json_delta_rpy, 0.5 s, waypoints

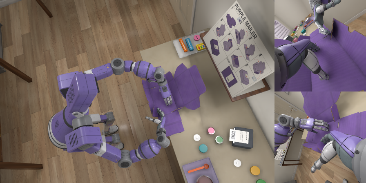R 509 -100 77, -49 85 -16, 81 38 -45, 96, tips 15 -12 123, 21 105 124, 5 106 125, -12 107 121. L 630 8 15, 1 -2 -100, -7 100 -2, 96, tips 15 10 122, 21 -106 124, 4 -107 125, -13 -107 122. Base. Camera 520 -507 1599, -4 37 -93, 95 -28 -15

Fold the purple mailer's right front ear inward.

{"right": {"position": {"x": 25.8, "y": -32.1, "z": 27.9}, "rotation": {"roll": -5.5, "pitch": 22.8, "yaw": -32.0}, "thumb": {"thumb_x": -0.2, "thumb_y": 0.2, "thumb_z": 0.1}, "index": {"index_x": -0.1, "index_y": 0.0, "index_z": 0.0}, "middle": {"middle_x": -0.6, "middle_y": 0.4, "middle_z": 0.5}, "ring": {"ring_x": 0.2, "ring_y": -0.7, "ring_z": 0.7}}, "left": {"position": {"x": -1.4, "y": 2.4, "z": -9.3}, "rotation": {"roll": 0.8, "pitch": 0.4, "yaw": -0.1}, "grip": 0.90, "thumb": {"thumb_x": -0.9, "thumb_y": -2.1, "thumb_z": 0.3}, "index": {"index_x": 0.1, "index_y": -0.3, "index_z": 0.3}, "middle": {"middle_x": -0.1, "middle_y": 7.0, "middle_z": 2.0}}}
